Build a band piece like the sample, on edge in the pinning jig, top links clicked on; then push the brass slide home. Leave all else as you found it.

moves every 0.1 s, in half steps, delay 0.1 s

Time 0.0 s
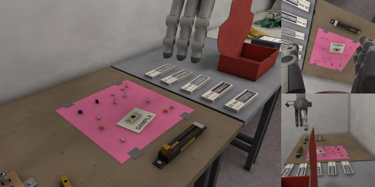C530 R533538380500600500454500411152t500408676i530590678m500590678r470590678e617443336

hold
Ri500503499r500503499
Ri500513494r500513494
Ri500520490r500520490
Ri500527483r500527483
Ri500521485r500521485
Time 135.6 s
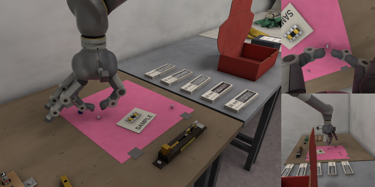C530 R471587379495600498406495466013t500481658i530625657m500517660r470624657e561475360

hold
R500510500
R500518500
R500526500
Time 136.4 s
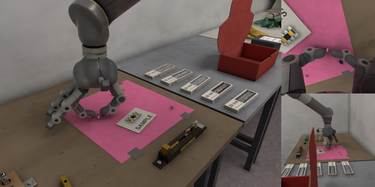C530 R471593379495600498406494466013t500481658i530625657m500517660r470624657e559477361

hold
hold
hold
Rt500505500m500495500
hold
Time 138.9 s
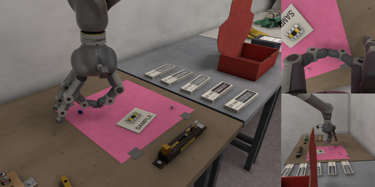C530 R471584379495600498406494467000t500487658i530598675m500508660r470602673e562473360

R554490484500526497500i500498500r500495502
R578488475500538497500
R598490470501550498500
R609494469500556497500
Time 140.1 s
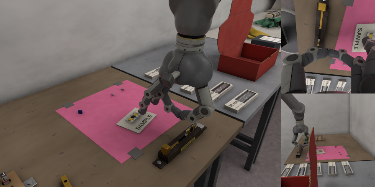C530 R528582362498600501422498563000t500487658i530595676m500508660r470595676e594441341

R519506495500510497500
R507506498
R501504498
R500502500
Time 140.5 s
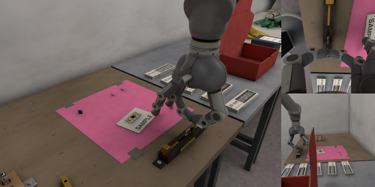C530 R534583360499600501429499570000t500487658i530595676m500508660r470595676e596440339

hold
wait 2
R500504500
R500508500
hold
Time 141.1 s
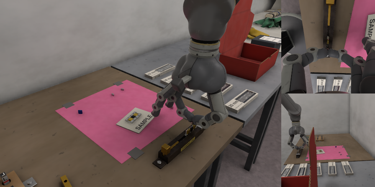C530 R534584360500600501428499570000t500487658i530595676m500508660r470595676e596440340

R500502503
R502502501
R502504501
R500506500
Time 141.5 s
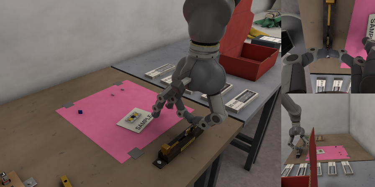C530 R534585361500600501428499570000t500487658i530595676m500508660r470595676e595441340

hold
R500502500
hold
hold
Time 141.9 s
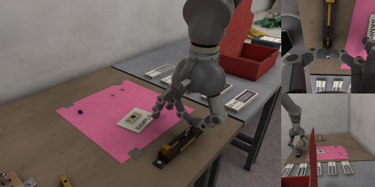C530 R534586361500600501428499570000t500487658i530595676m500508660r470595676e594441340

hold
R500506500
R500510500
R503514500
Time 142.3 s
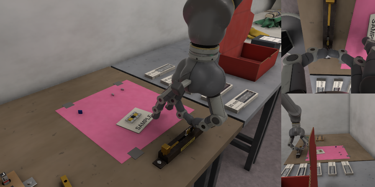C530 R534586361500600501428499570000t500488658i530595676m500508660r470595676e594441340

R503520500
R503520500
R503522500
R502522501
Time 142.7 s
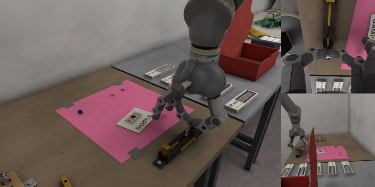C530 R534587361499600501428499570000t500487657i530595676m500509659r470595676e594441340

R502522501
hold
hold
R500508500t500509496m500486493
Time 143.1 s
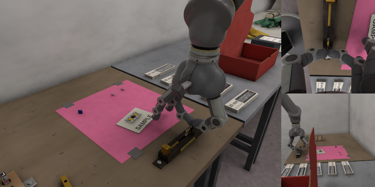C530 R534587361499600501428499570000t500487657i530595676m500509659r470595676e593442340

R500496500t500502499m500497499
R499496502t500499500m500501500
Rt500497499m500503499
R500498500t500495500i500502499m500505500r500502499
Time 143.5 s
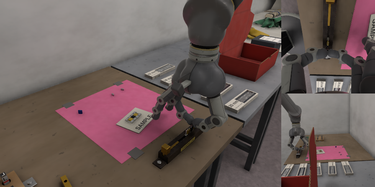C530 R534586361500600501428499570000t500487657i530595676m500508659r470595676e594441340

Ri500514493m500507501r500514492
Rt500497501i500520489r500520489
Rt500498501i500516490m500504501r500518489
Ri500515489r500513491
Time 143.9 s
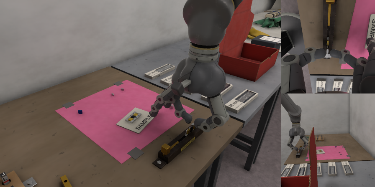C530 R534586361500600501428499570009t500482657i530607670m500515660r470607670e594441340

R500494500i500511491r500510492
R500486500i500508494r500508494
R498488503499498502500i500504497r500505496
R493492509499492502500
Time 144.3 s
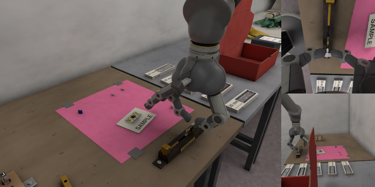C530 R534585361500600501428499570012t500481658i530623658m500517660r470623659e595441340

R480494525500478500500
R468496541500464500500r500502498
R458498556502450501500
R452498564502442501500
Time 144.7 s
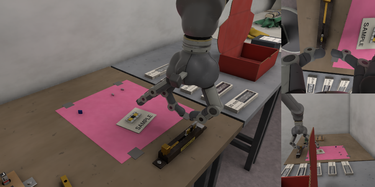C530 R529583366499600500418499557012t500481658i530624657m500517660r470622659e594442343

R447498567502438501500i500500499
R445500569500436503500
R447500567500438503500i500501499
R447500570500438503500
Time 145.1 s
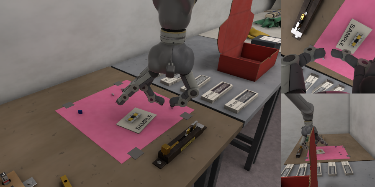C530 R518583381498600500401498513012t500481658i530623657m500517660r470622659e587447353

R445502569500436503500
R445504569500436503500
R447504567500438503500
R447506567499438502500
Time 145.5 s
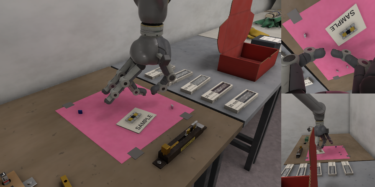C530 R506583396497600499407497464012t500481658i530625656m500517660r470622659e582456366

R445506569499438502500
R448508569500438503500
R453508562500442503500
R457508555499450502500
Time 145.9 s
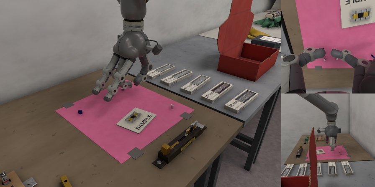C530 R494584411498600496434496425012t500481658i530625657m500517660r470622659e576470378

R465508544499460502500
R475508529500472503500
R486506517500484503500
R494504508502492501500
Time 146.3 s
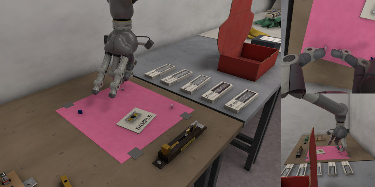C530 R486586421498600494461494408012t500481658i530625657m500517660r470622659e571482385

hold
hold
hold
R500510500500498500500
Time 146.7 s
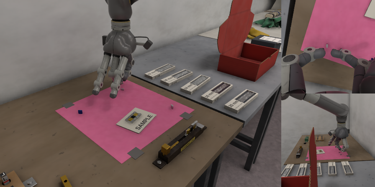C530 R485587422498600495464494407012t500481658i530625657m500517660r470622659e570483385

R500518500500494500500
R500524500
R500526500500498500500
R500524500
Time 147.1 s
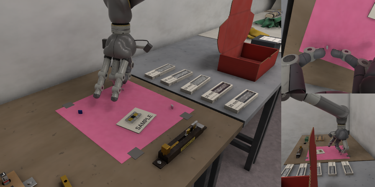C530 R485590422498600495467494406012t500481658i530625657m500517660r470622659e569485386

R500518500
R500510500
hold
R500500500
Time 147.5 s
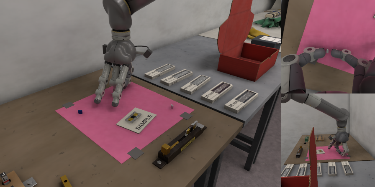C530 R485594422498600495467494406012t500481658i530625657m500517660r470622659e569487387

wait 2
Rt500505500m500495500r500502498
hold
Rt500505500m500495500
Rt500504500m500495500
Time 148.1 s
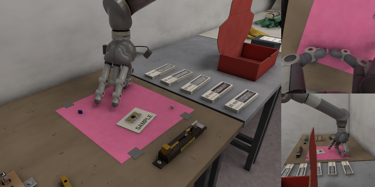C530 R485594422498600495467494406006t500484658i530625657m500513660r470622660e569487387

Rt500504500m500495500
Rt500504500m500496500
Rt500499500m500499500
Rt500504497i500497503m500492495r500501499
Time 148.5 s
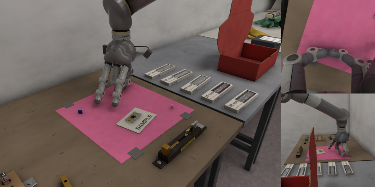C530 R485594422498600495467494406000t500488658i530625657m500509661r470621660e569487387

R500498500t500508494i500493506m500485490r500498502
R500490500t500508495i500493506m500487492r500496503
R500476500t500509494i500492506m500486491r500495504
R500466500i500492506m500485491r500496503
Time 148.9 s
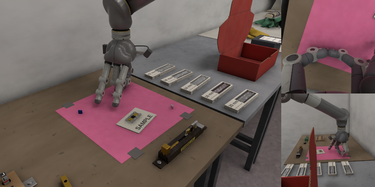C530 R485594422498600495467494406000t500488658i530619661m500509660r470619662e569487386

R500464500t500510494i500492506r500494504
R500466500i500492505m500483490
R500472500t500511493i500493504m500483489r500494504
Ri500494503m500482488r500493504
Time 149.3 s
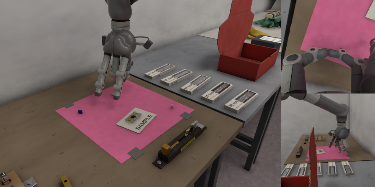C530 R485586422498600495467494406000t500488658i530610668m500509660r470612667e570483385

Rt500512492i500494503m500481488r500493504
Rt500513492i500494503m500480487r500494503
Ri500495503r500494503
R502498497t500514491i500496502m500479486r500494503
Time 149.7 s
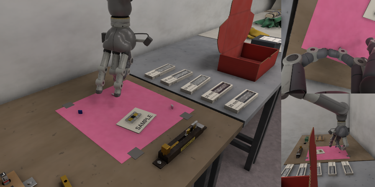C530 R485584422498600495467494406000t500488658i530602672m500508661r470604672e570483385

R505496494500504500500
R512494484500516500500t500514490i500497502m500478484r500496502
R525492469500530500500
R537490450500544500500i500497501r500497502
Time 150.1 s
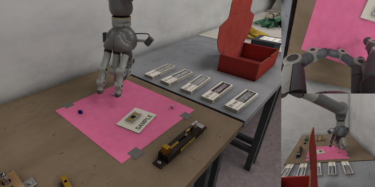C530 R486584420498600495462495408000t500488659i530598675m500509661r470598674e571480384

R545490436501556498500
R550492430501562498500
R551494426501564498500
R553496427500564497500
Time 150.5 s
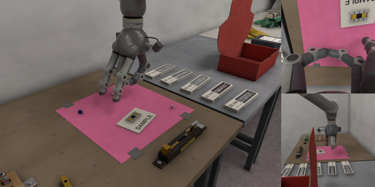C530 R496582407496600497428495430000t500488659i530595676m500508661r470596676e578465376

R551498428500564497500
R550498430500564497500
R551498428500564497500
R551498428500564497500
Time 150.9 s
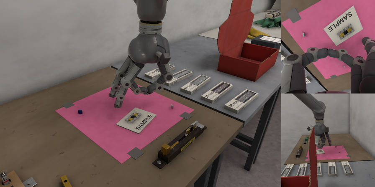C530 R507581391496600499404496473000t500488659i530595676m500508661r470595676e584453363

R551500428500564497500
R551500428498564499500
R551502428498564499500
R549502432498562496500
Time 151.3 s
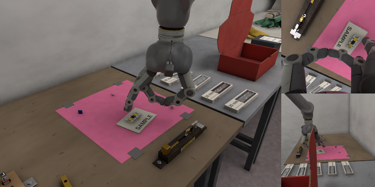C530 R519581375497600501403497523000t500488659i530595676m500508661r470595676e589445350

R544504438498556496500
R535504449498546499500
R527506463498534499500
R519506476498522499500
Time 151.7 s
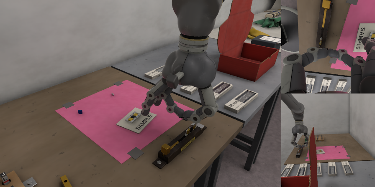C530 R529582361498600501421498561000t500488659i530595676m500508661r470595676e595441341

R509504489498512499500
R502502494
R500504497
hold
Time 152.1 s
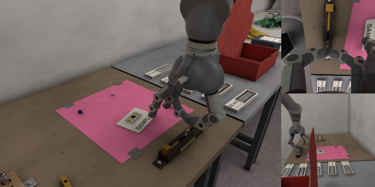C530 R531583358499600500429499570000t500488659i530595676m500508661r470595676e595441340

hold
hold
R502504501
R502508501
R502506501
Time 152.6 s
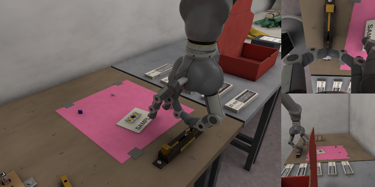C530 R531584358499600500428499570000t500488659i530595676m500508661r470595676e595441340

R502504501
hold
R502504501
R500504500
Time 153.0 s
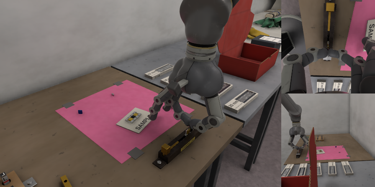C530 R532585358499600500428500570000t500488659i530595676m500508661r470595676e594441340

R500504500
hold
R500502500
hold
